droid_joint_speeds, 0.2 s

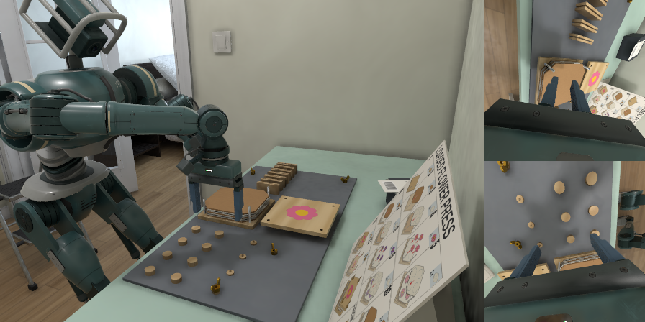R joints 100 25 -106 65 -77 84 -51, 580 -170 851, -1 0 -100, -100 0 1, 96. L joints 46 9 -47 116 14 -115 -38, 483 46 870, 61 0 -79, 79 -1 61, 25. Torso joints 270. Base. Camera 959 -818 1232, -41 85 -33, 91 42 -4

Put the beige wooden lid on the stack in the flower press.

[-0.11, -0.57, 0.04, -0.48, 0.04, 0.01, 0.10, 0.13, 0.50, 0.15, 0.10, -0.81, 1.06, 0.06, 0.02, 0.41, 0.009, 0.000, 0.000, 0.00]
